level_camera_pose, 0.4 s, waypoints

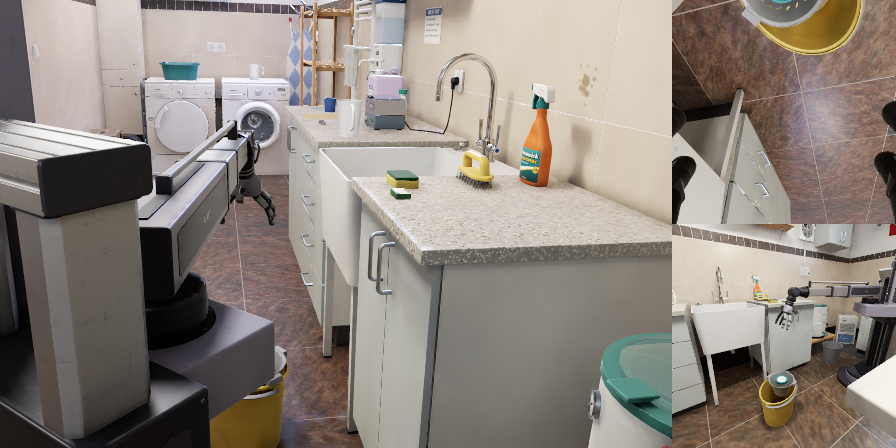R -238 492 1651, 0 92 39, -100 0 0, 124, tips 18 -70 147, 18 70 147, -18 70 147, -18 -70 147. Camera 1251, 1 29 96, 100 -3 0
R440623663500592539400500500124t500500500i500500500m500500500r500500500

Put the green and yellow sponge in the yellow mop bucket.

R440598663500592539400500500123
